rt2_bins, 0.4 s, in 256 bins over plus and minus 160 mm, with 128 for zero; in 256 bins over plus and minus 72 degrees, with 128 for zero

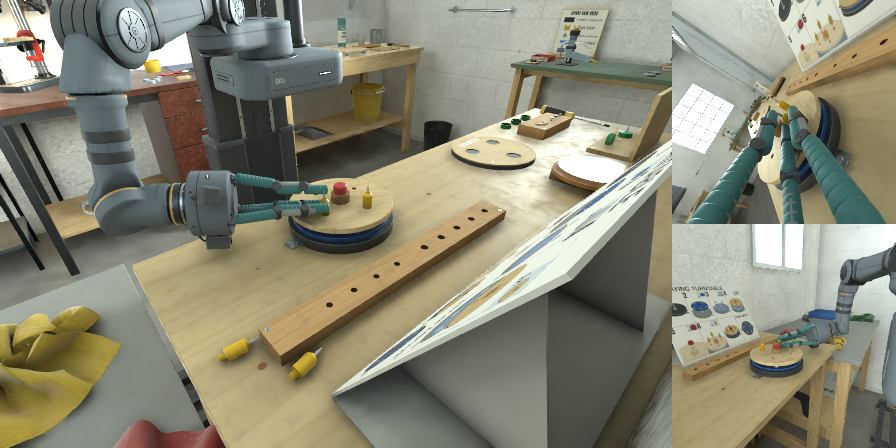R 495 -174 931, 50 86 -9, 84 -51 -21, 20. Base. Camera 911 -472 1213, -66 52 -54, 63 77 -3

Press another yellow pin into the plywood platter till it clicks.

0 128 127 126 128 128 128 233 128 128 128
